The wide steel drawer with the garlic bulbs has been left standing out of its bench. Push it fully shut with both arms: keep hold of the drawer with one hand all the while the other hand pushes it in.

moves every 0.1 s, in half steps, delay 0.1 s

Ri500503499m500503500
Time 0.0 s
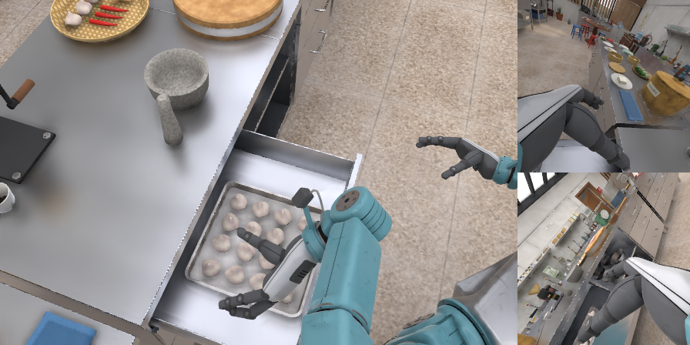C558 R600714393402499482482524595096t515488623i521606624m504606625e706748346 L489673314420550533523474594096t515512623i521394624m504394625e517627257

Ri502510496m500517495
Ri502508497m500519494
Ri502508496m500519492
Ri502507496m500518490
Ri501508495m500516491
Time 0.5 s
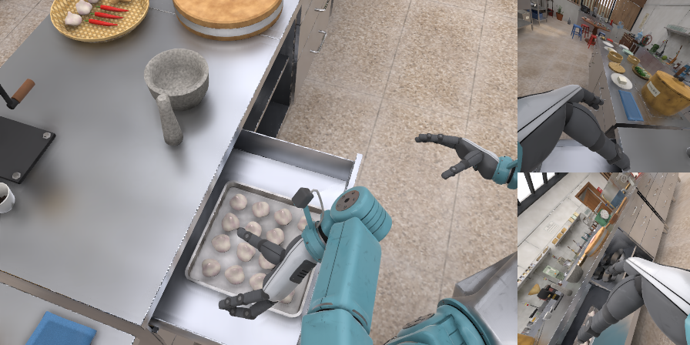C558 R600714393402499482482524595096t515488623i523615620m504628618e706748346 L489673314420550533523474594096t515512623i521394624m504394625e517627257

Ri501510493m501511493
Ri501511492m501507496
Ri501512491m500506497
Ri502513489m500505497
Ri502512489m500505496
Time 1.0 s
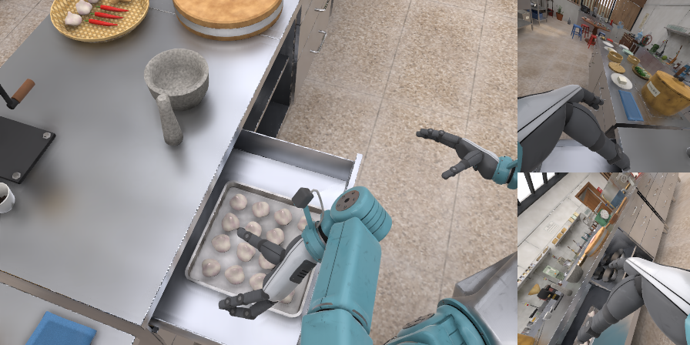C558 R600714393402499482482524595096t515488623i525632609m504646608e706748346 L489673314420550533523474594096t515512623i521394624m504394625e517627257

Ri501510490m500505496
Rm500505496
Ri500502497m500504497
R498504502504498499500m500502498 L509504504502500490500t500494501i500506501m500506500e511492498
R493512503509496496500 L525512509505500474500t500489501i500511501m500512500e519486495
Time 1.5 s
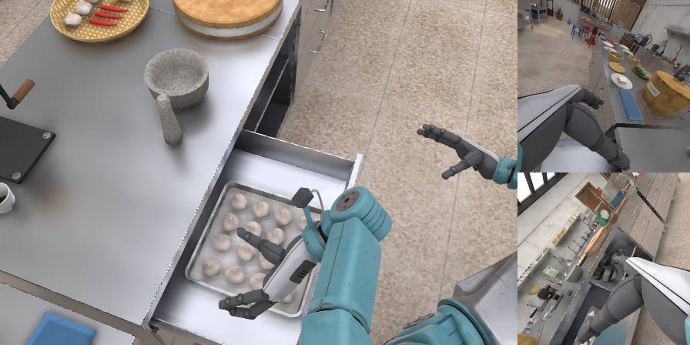C558 R600715393402499482482523596096t515488623i527643597m504653602e706748347 L489673314422552534522473594096t515511624i521396625m504395625e518627257

R491518504514494492500 L546520515510498457500t500488501i500512501m500512500e511492496
R489522506520494490500 L562526518513494441500t500488500i500512500m500512500
R487526506523492488500 L576530518513486431500t500488500i500511500m500512500
R487530504525492486500 L584530518510478427500t500488500i500511500m500512500
R489528502525492484500 L588530519506474424500t500488500i500511500m500512500
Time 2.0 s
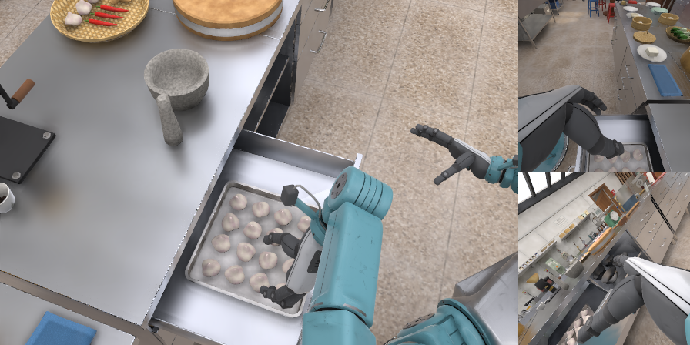C558 R597721394403510477478510597096t515488623i527643597m504653602e708745351 L505680317449579535499459591064t515493624i521414626m504414625e518626257

R490526500528492483500 L588530517504470423500t500489500i500511500m500511500
R490524500528494483500 L584532518502466425500t500496500i500503500m500501500
R492526499526494482500 L580532519498464424500t501484497i500510498m500505498
R493524497525492484500 L578534521496464424500t500499500i500502500m500503500
R493524497525492484500 L573534522496464424500t500494499i500507499m500504500
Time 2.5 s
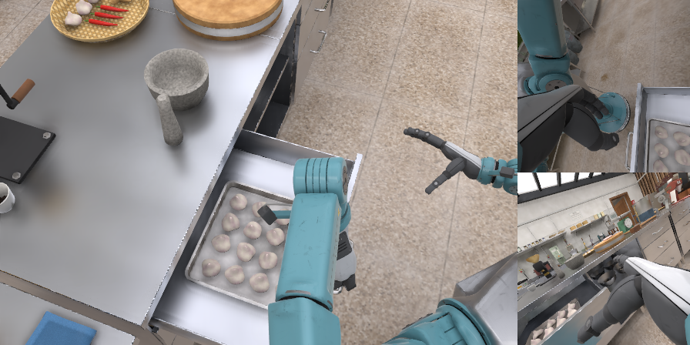C558 R595728394408531476471490595096t515488623i527643597m504653602e710742357 L529689322501596529449476582035t516476623i521428625m504425624e511631262

R493524497525492484500 L571534524496464424500t501484496i500512497m500508499
R493524497526492482500 L567534525496464426500t500503500i500498500m500500501
R493524497528492483500 L564536528496464426500
R493526497527492485500 L562536528496464424500m500496501
R493526497527492487500 L560536528498464424500
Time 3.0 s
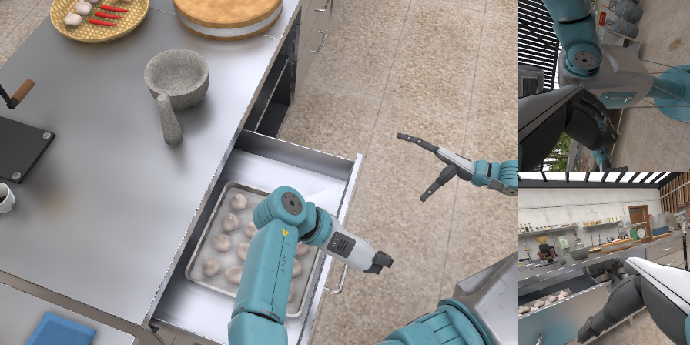C558 R593736393416550479462473588096t515488623i527643597m504653602e710740361 L549697329551579534424523561034t516477623i521428625m504427626e499649263

R494526497525490484500 L558538525497460428500
R497524495525490484500 L555538523497460432500t500500501e491606474
R496524497525492486500 L553538520498460436500e496568487
R496524497523492488500e499494516 L550540517497458440500e500554492
R495526495523490486500 L548546515495452440500e504576489
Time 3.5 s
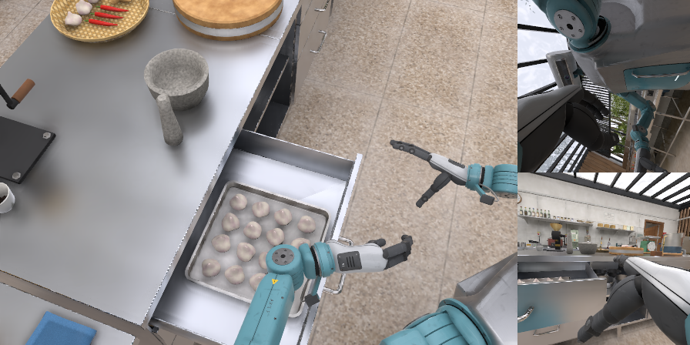C558 R592743392426565487450458575096t515488623i527643597m504653602e710737365 L566706336573535558440574531038t515480625i521427625m504426626e493680257

R494526497525490486500 L544550514493446442500e514596480
R497524495527490487500 L539554507490442445500
R497528495525490484500 L526562503487438451500
R496528497525488484500 L510574502486436457500
R497526495525488484500 L494588497485432463500
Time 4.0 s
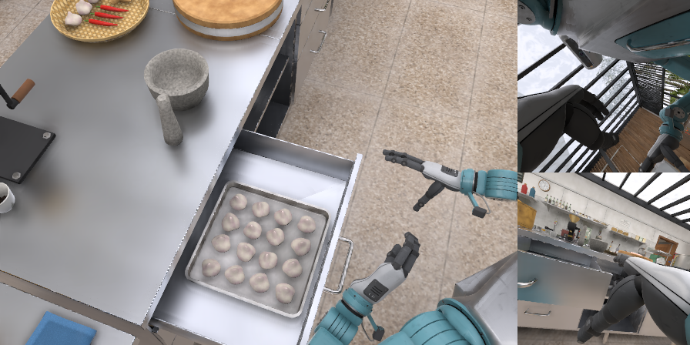C558 R591750392435576496438450561096t515488623i527643597m504653602e710736368 L573718340548513587472596501038t515479625i521427625m504426626e500704250

R497526495525490484500 L479598492484430466500
R497526495525490486500 L466606485483432470500
R496526497527488487500 L459610482486436475500
R496526497525488486500 L457606480492438478500
R497524495523490488500 L459594482498444479500
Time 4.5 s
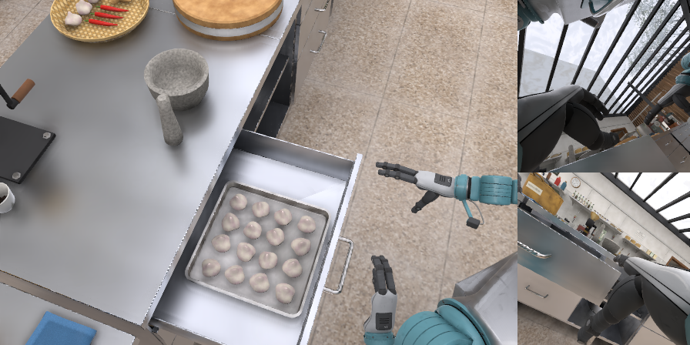C558 R591758391447584510425447539096t515488623i527643597m504653602e708735372 L562748337489519598509598482038t515479625i521427625m504426626e537729231

R497520495518492489500 L462576485501454482500
R498514498514494490500 L469558492505464485500
R498510500509496494500 L478540496506474489500
R500506500 L490520498503486494500
L496506499
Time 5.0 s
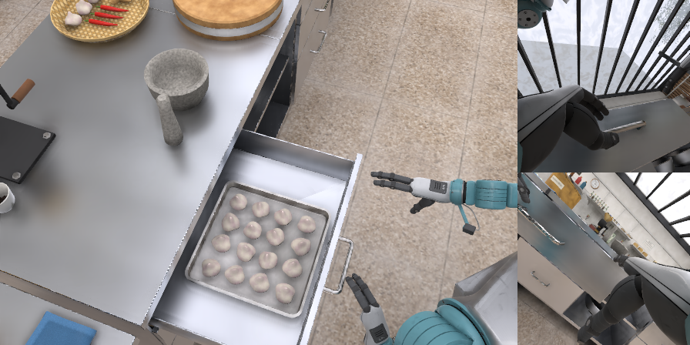C558 R591762391452586518419449529096t515488623i527643597m504653602e706735373 L554762334464519591525596490038t515479625i521427625m504426626e552737233

R500500500
hold
R498502502 L499500508t500494500i500503501m500505500
R493508503 L494504521i500504501
R489514504 L487508534t500494500i500505500m500506500
R487516506 L484508540498500498500t500495500i500507500m500506500
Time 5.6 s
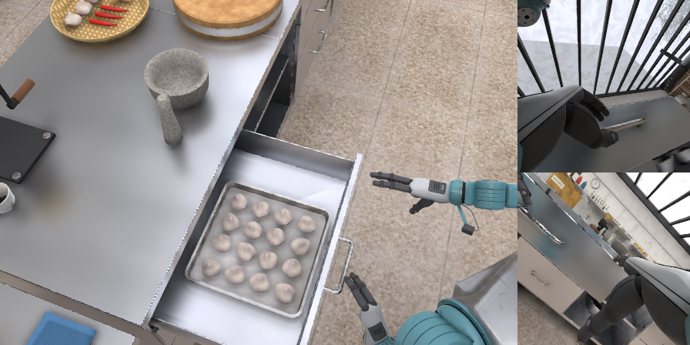C558 R590763391452586517419449530096t515488623i527643597m504653602e706735373 L554762336463519591525596490031t515475625i521429626m504430626e553739235

R484516507 L487508536t500495500i500507500m500506500
R484516509 L491506527t500495500i500506500m500506500
R484514507 L493504517t500495500i500507500m500506500
R487510506 L496502509t499495500i500507500m500506500
R489508506 Lt499495499i500501499m500506499
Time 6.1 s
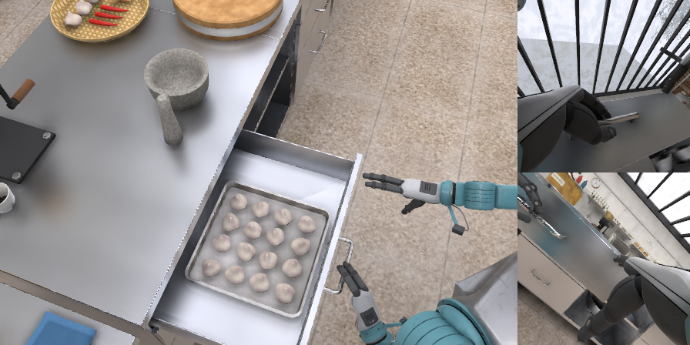C558 R586767393452586517419449529096t515488623i527643597m504653602e702737373 L551764344464520591526596490015t516468625i521438626m504439626e553743240

R489506506 L500502502t500494500m500506500
R491504504 Lt500495500i500500499m500505500
R493502503 Lt500496500m500505500
R496500501 Lt500496500m500501500
Lt501489496i499509497m500503498
